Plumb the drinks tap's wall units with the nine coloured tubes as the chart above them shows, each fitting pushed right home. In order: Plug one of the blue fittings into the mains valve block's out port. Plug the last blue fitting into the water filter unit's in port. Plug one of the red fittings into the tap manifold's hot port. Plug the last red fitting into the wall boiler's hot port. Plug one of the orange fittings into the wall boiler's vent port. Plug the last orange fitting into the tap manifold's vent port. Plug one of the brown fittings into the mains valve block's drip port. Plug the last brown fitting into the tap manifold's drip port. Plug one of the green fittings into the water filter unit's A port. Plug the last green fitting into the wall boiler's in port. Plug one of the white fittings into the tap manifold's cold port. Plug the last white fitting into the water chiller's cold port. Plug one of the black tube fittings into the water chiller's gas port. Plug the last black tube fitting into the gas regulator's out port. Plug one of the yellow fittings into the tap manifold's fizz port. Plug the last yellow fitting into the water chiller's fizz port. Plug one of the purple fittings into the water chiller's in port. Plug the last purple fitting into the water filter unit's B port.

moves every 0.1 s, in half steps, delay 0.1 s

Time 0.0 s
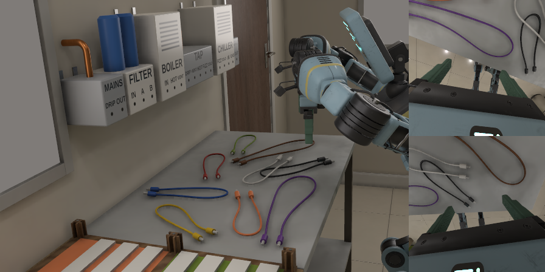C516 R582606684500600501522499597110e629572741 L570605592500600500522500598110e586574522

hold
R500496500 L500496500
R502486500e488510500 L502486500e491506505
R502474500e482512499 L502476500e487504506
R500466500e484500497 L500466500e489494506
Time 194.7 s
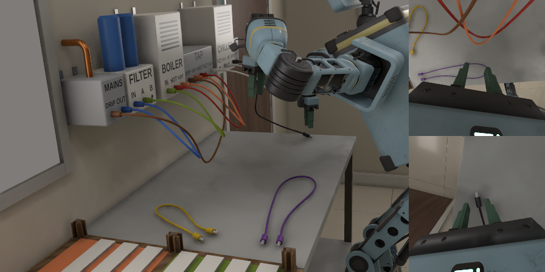C516 R600640743499600500513500401035e655562793 L536578627488599510563500578035e549552551

R492524497
R490532498500500502500
R488534498
R490530498
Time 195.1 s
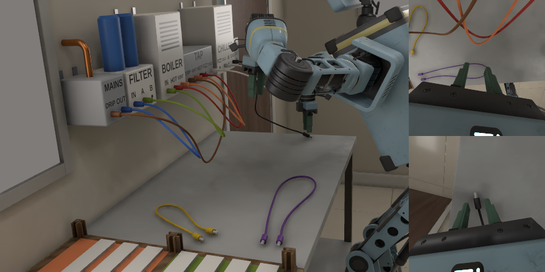C516 R598646743499600500513500401035e653564792 L535578627488599510563500578035e549552551

R492522499
R496514499
R498508502
hold
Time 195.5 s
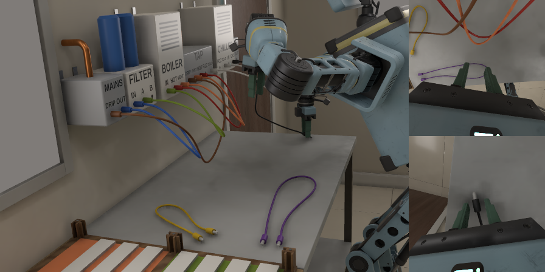C516 R597650743499600500513500401035e651567791 L536578627488599510563500578035e549552551

R500502500
R500500498500500500465
R500500500
R500500500
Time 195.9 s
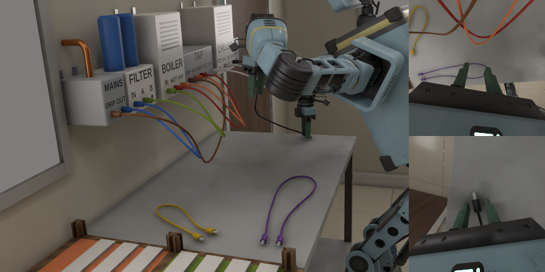C516 R597650742499600500513500401027e651568791 L536578627488599510563500578035e549552551

hold
hold
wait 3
R500482500500496500500
R502462502500490498500
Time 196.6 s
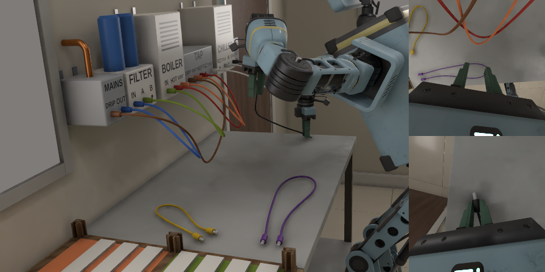C516 R597650743499600500513500401015e651568791 L536578627488599510563500578035e549552551

R500440510501472494500e504458503
R501426516502452490500e500446500
R500424522504440489500
R501430527506436489500
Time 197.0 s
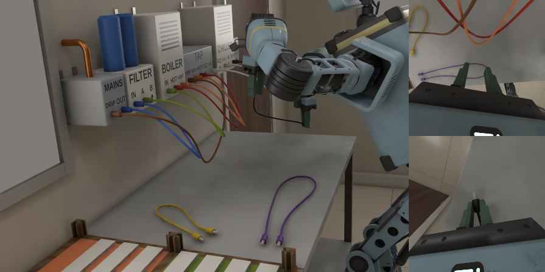C516 R597638745502600501534500406015e652559792 L536578627488599510563500578035e549552551

R501432531508434489500
R498434532510434492500
R493432529510434492500
R489432528510434492500e499460494
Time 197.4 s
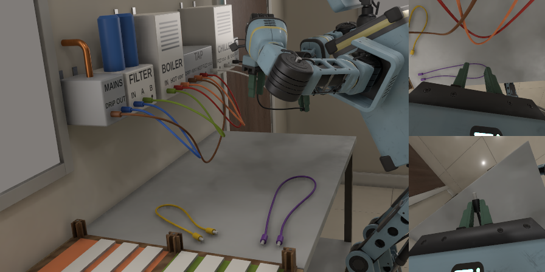C516 R597621752508599511579501438015e653549791 L536578627488599510563500578035e549552551

R483432525511434494500e501456492
R482432523513434496500e503460492
R480432521514434498500e505466493
R476430520514434500500e508464491
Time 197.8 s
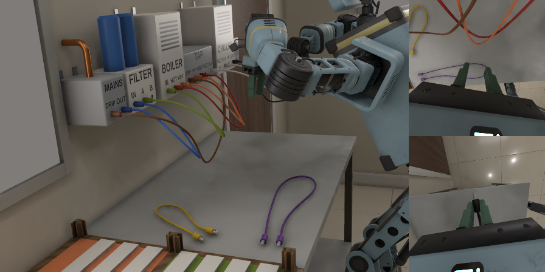C516 R593606758504597523599500484015e654540790 L535579627489599509563500578035e549552551

R470432519514434500500
R465434516512434502500
R459438515511436504500
R453442512513436506500
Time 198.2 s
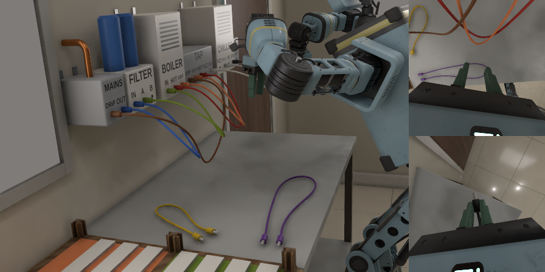C516 R586591762489595530594500534015e656535789 L536578627488599510563500578035e549552551

R446444509513434508500
R440450508511434508500e506490499
R434456507508434510500e502494498
R426458503506436511500
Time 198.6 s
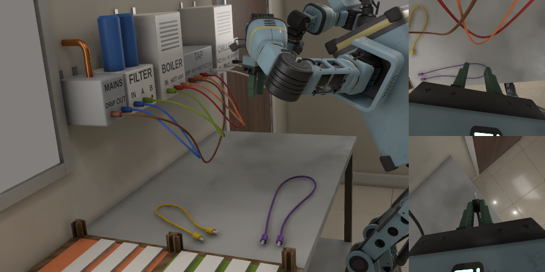C516 R576581764471591529571500570015e657533788 L536578627488599510563500578035e549552551

R410458504505450509500
R395458510503468507500
R393474518501484504500
R406494524502496502500
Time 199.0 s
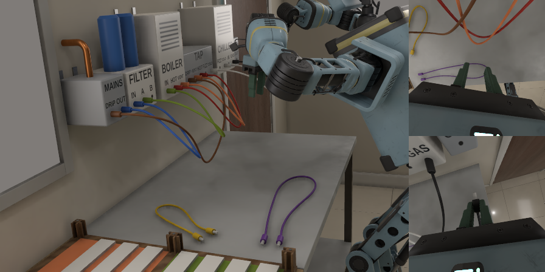C516 R553570766457588518539500592015e646534784 L536578627488599510563500578035e549552551

R435504523
R463506516
R484502507
hold
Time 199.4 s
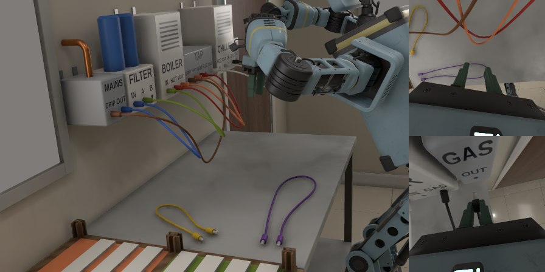C516 R540571770456588518539500592015e638535781 L535578627488599509563500578035e549552551

R500500500
R500502500
hold
hold
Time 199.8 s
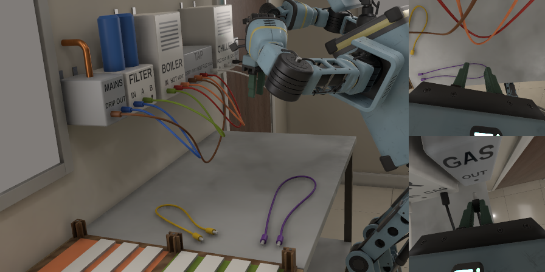C516 R540571770456588519539500592015e638535781 L536578627488599510563500578035e549552551

R491498515500498500500
R483496527e493498495
R479498525500498502500
R479500513
